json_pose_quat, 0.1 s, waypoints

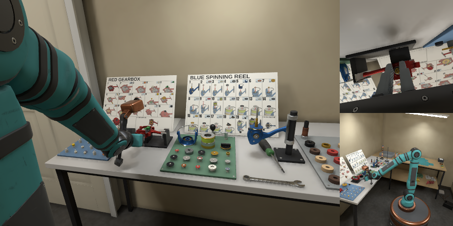R 690 178 44, 91 3 -42, -3 100 0, 13. Base. Camera -18 -216 430, 89 31 -33, 31 -95 -7
{"arm": {"position": [0.690, 0.178, 0.044], "rotation": [0.540, -0.014, 0.842, 0.007], "gripper": 0.013}, "base": [0.000, 0.000, 0.000]}

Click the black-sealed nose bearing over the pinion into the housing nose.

{"arm": {"rotation": [0.540, -0.014, 0.842, 0.005], "gripper": 0.009}}
